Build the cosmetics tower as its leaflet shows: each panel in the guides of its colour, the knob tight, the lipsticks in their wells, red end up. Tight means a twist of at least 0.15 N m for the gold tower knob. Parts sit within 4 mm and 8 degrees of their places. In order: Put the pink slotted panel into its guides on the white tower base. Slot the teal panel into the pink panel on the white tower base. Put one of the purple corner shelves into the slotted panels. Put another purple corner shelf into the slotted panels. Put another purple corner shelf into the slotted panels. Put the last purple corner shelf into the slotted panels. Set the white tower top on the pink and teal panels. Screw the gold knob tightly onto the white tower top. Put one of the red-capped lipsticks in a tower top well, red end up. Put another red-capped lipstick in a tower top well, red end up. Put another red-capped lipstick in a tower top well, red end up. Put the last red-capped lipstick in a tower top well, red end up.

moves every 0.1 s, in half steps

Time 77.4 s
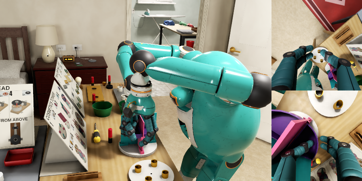C522 R499651506496600496449495414019t500481644i512517646m488517647e492573581 L507605422500600500416500554020t500519646i512482646m488482646e580557408

R500458502 L508530526500518500500t500523500i500477500m500477500
R500426500t500502501 L515552544500532500500t500526500i500473500m500473500
R501412504500502500500t500506499 L522570558500544500500t500527500i500472500m500472500
R496420518500510498500 L524578565500550500500t500528500i500474500m500471500
R486436542500524498500 L524582569500552500500t500525500i500474500m500474500e491510496
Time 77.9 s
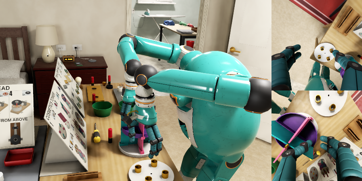C522 R499633508496600496446495416019t500480646i512517646m488517647e493563584 L511620435500600500438500578096t500557646i512445647m488444647e581560407

R476456572500542498500 L523584571500552500500e484512500
R468468597499556496500t500501500 L525584573500552500500i500490499m500491499e475518501
R463472611499562496500e513474607 L525582571500552500500t500505499e471522502
R462474614499566496500 L525584569502552500500t500502499e462524506
R463474613500568498500 L524582569502552500500i500499500
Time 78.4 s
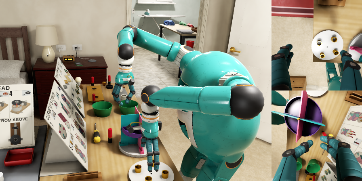C522 R490623534497600496411496454018t500482645i512517646m488517647e495556611 L518643454500600500483500599126t500575646i512427647m488426646e573565408

R464476613501566496500 L524582567500550500500
R462474614501566496500 L523576563500548500500
R462474614501566496500e546488588 L519562553500540500500
R462474614500566498500e551490583 L513544536502528500500
R463472613500566498500e551496575 L508524520502516500500
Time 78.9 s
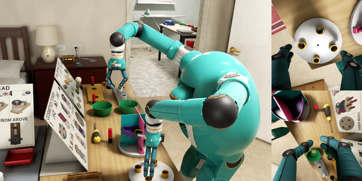C522 R479616565498600498401499515018t500482645i512517646m488517647e506554637 L523661469500600500523500597126t500575645i512426647m488426646e560575411

R464474615503566497500e549498564
R462476614503566497500e547502558 L502504502
R462474613500566498500e546502549
R463476611500566498500
R466474607502562498500
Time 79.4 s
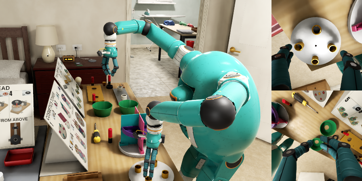C522 R468608596500600498430501571018t500482645i512517646m488517647e519554653 L523662471500600500526500597126t500575645i512426647m488426646e559575411

R469480591502554498500
R478486563502538500500
R488492536502520500500
R495496515502508500500
hold
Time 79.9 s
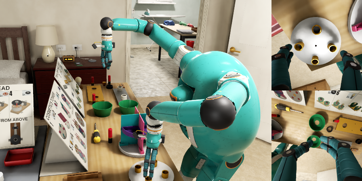C522 R463605612500600500455500589018t500482645i512517646m488517647e523555656 L523662471500600500526500597126t500575645i512426647m488426646e559575411

hold
hold
Lt500504498i500496498m500496498
Lt500513492i500487493m500487493
Lt500522486i500478487m500478487
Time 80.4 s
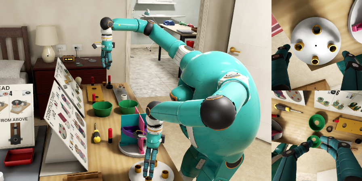C522 R463605612500600500455500589018t500482645i512517646m488517647e523555656 L523662471500600500526500597126t500582641i512419643m488419643e559575411

Lt500523483i500476484m500476484
Lt500516487m500482488
Lt500508492
hold
hold
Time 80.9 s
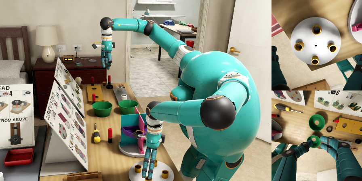C522 R463605612500600500455500589018t500482645i512517646m488517647e523555656 L523662471500600500526500597126t500602626i512398629m488397629e559575411

L500508498t500497503i500503502m500504503
L500518498498500500500t500488510i500512507m500514508
L500534498t500488510i500512508
L500542498498500498500t500489509i500512507m500510505
L500536498t500496504i500503502m500503502
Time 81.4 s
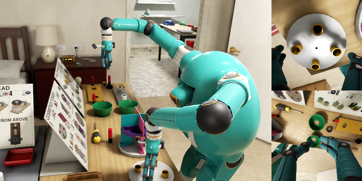C522 R463605612500600500455500589018t500482645i512517646m488517647e523555656 L524670470502600499526500597126t500589636i512411637m488411637e557579412

L500524500t500493505i500507504m500507505
L500512500t500487508i500512508m500511508
L500504500t500486508m500512508
Lt500488505i500511506m500512506
Lt500495501i500512503m500512503
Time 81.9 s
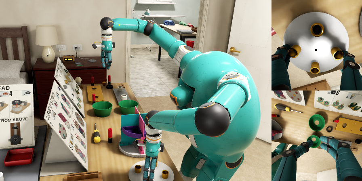C522 R463605612500600500455500589018t500482645i512517646m488517647e523555656 L523672470502600499526500597126t500576644i512422644m488424645e556581412

Lt500494502i500509503m500508503
Lt500481506i500516505m500514505
Lt500467508i500522506m500520506
L500498500
L500486498t500461507i500531506m500529505
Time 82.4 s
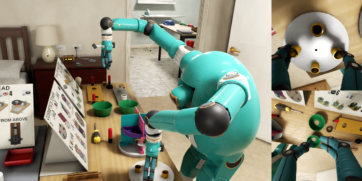C522 R463605612500600500455500589018t500482645i512517646m488517647e523555656 L524672470502600499526500597126t500575645i512425645m488427646e557581412

L500466498i500531507
L500436500i500532507
R502500500 L500410502m500527505e516446500
L500396502e523440497
L500390500e527442500
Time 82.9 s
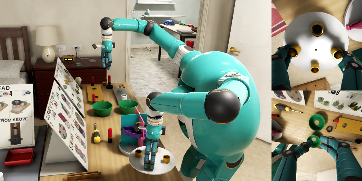C522 R463605612500600500455500589018t500482645i512517646m488517647e523555656 L523650470501600499526501597126t500575645i512425645m488428646e561570411

L500390500
L500394502
L493410513500504498500
L482430527500508500500
L461458555500516500500
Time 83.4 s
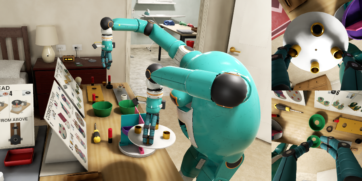C522 R463605612500600500455500589018t500482645i512517646m488517647e523555656 L521626474501600499530501595126t500575645i512425645m488428646e564559413

L443480580502524500500e414490555
L435492590502528498500e407494565
L435492588504528501500e414500571
L454494568504522501500
L472496543502514502500
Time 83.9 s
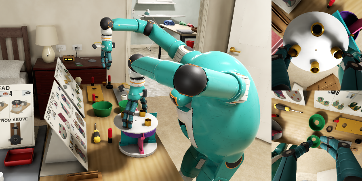C522 R463605612500600500455500589018t500482645i512517646m488517647e523555656 L505624495502600501551498586126t500575645i512425645m488428646e542559429

L485498519
hold
hold
hold
L503500507
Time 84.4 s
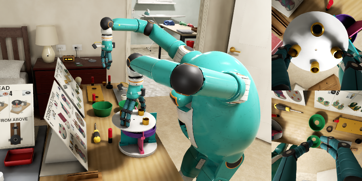C522 R463605612500600500455500589018t500482645i512517646m488517647e523555656 L504624496501600501552498585126t500575645i512425645m488428646e540559431

L504500517
L507500532
L511500543498500498500
L513502552
L514502554
